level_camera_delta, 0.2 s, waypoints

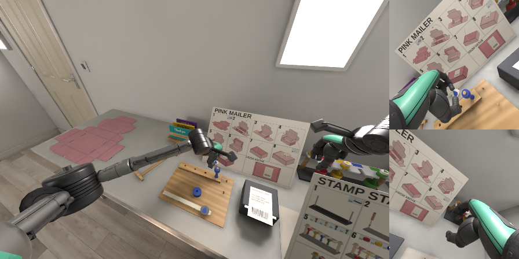R 414 354 302, -1 100 0, 47 1 88, 34, tips 15 22 124, 24 71 125, 6 71 125, -10 41 66, -21 39 59. L 81 456 387, 2 100 1, -54 2 -84, 7, tips 18 -31 107, 18 -61 108, 6 -45 63, -10 -43 56, -22 -42 51. Base. Head 9 31. Camera 570, -1 58 81, 100 1 0

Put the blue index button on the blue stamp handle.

R500500500500500500499t500500500i500500500m500500500r500500500l500500499 L510494498500485500493t500497498i501507497m500500500r500500500l501501501 B500500500 E500500
